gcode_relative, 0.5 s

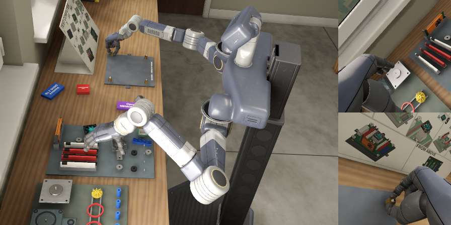R 676 -466 29, 0 0 -100, 98 -19 0, 2, tips 16 34 124, 16 58 125, 7 45 63, -10 43 56, -22 42 51. L 431 397 248, 0 0 -100, -100 0 0, 96, tips 15 12 123, 21 -106 124, 4 -106 125, -13 -107 122, -28 -104 102. Base. Camera 137 1336 1293, 8 -75 -66, -97 -20 11

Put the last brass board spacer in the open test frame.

T1 G91 G1 X0.1 Y0.2 Z-5.7 A0.0 B0.0 C0.0 S0.0
T1 M100 (thumb) -1.0 -0.5 -0.6
